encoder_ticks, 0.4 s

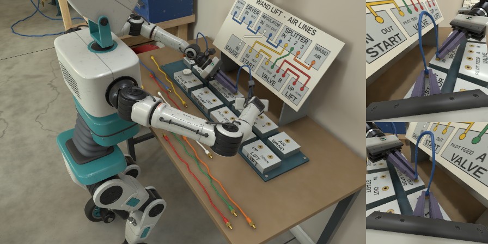R joints 78 60 -95 90 -60 24 -44, 612 -204 864, 55 62 -56, 75 -66 1, 12. L joints 84 19 -103 75 -85 17 -9, 623 -96 866, 42 -72 -55, -87 -49 -1, 12. Torso joints 306. Base. Camera -286 -1002 1783, 42 62 -67, 83 -56 0
2931,2728,965,3074,1366,2323,1545,12,2998,2260,871,2903,1083,2243,1944,12,306,0,0,2048

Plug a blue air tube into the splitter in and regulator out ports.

2936,2736,962,3090,1352,2316,1560,25,3017,2265,848,2925,1043,2227,2003,27,304,0,0,2048
